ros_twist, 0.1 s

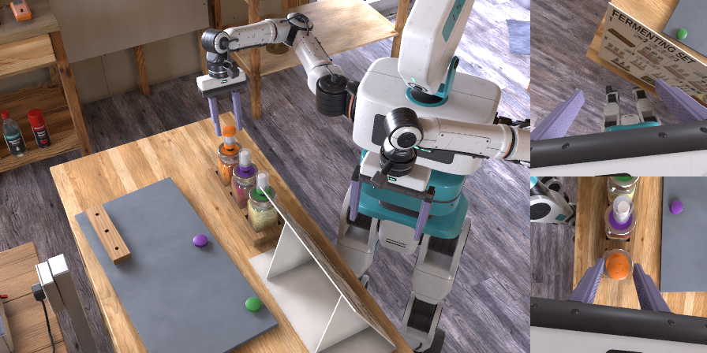R 122 -523 216, 18 19 -97, 74 -67 1, 52. L 440 18 375, 0 0 -100, 0 -100 0, 128. Base. Camera 1362 165 1374, -66 -30 -69, -41 91 -1

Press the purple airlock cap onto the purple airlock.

right_twist: {linear: {x: 0.002, y: 0.001, z: 0.060}, angular: {x: 0.00, y: 0.00, z: 0.00}}
right_gripper: {position: 0.052}
left_twist: {linear: {x: 0.000, y: 0.000, z: 0.000}, angular: {x: 0.00, y: 0.00, z: 0.00}}
left_gripper: {position: 0.128}
cmd_vel: {linear: {x: 0.000, y: 0.000}, angular: {z: 0.00}}
